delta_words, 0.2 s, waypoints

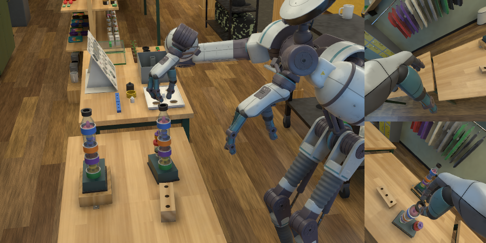R -83 737 1680, 1 100 -2, -88 0 -48, 20, tips 22 36 153, 34 75 155, 9 78 155. L 188 621 1106, -1 100 -1, 90 1 43, 119, tips 22 14 152, 30 -130 154, 6 -130 154. Base. Camera 1123, 0 45 89, 100 1 0

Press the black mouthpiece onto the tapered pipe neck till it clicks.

R close 9t500505500i500494500m500495500 L right 0 B500500500
